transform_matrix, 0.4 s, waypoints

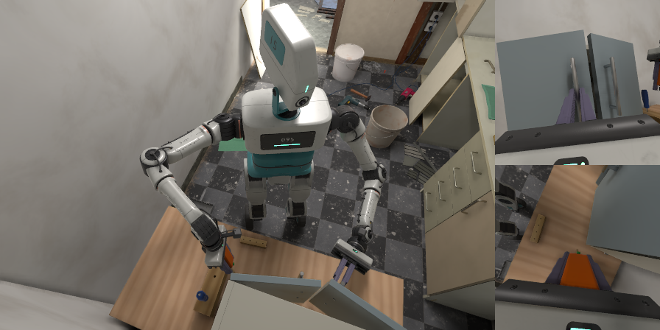R 535 -244 216, 19 18 -97, 98 -9 17, 42. L 636 110 258, 75 -61 26, -63 -77 0, 12. Base. Camera 761 -129 1187, -56 -3 -83, 4 100 -6
right matrix: 0.058 0.981 0.185 0.535 0.980 -0.091 0.177 -0.244 0.190 0.171 -0.967 0.216; gripper: 0.042
left matrix: -0.198 -0.635 0.747 0.636 0.168 -0.773 -0.612 0.110 0.966 0.004 0.260 0.258; gripper: 0.012
base: 0.000 0.000 0.000

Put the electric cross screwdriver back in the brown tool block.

right matrix: 0.298 0.954 0.026 0.549 0.954 -0.298 0.025 -0.307 0.031 0.018 -0.999 0.203; gripper: 0.032
left matrix: -0.191 -0.665 0.722 0.680 0.174 -0.747 -0.642 0.081 0.966 0.003 0.258 0.258; gripper: 0.010
